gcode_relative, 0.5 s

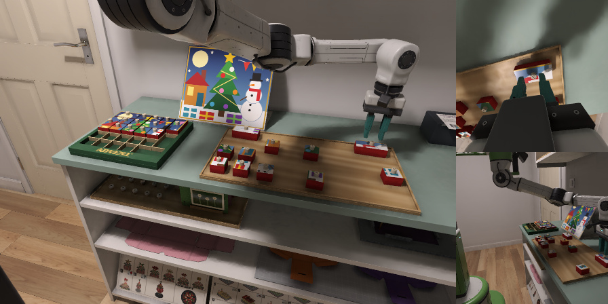R 751 -453 73, -1 1 -100, -7 -100 -1, 30. Base. Camera -86 -238 467, 82 23 -52, 27 -96 0

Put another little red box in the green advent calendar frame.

G91 G1 X0.7 Y-2.9 Z-2.4 A-0.2 B0.2 C1.3 S29.5
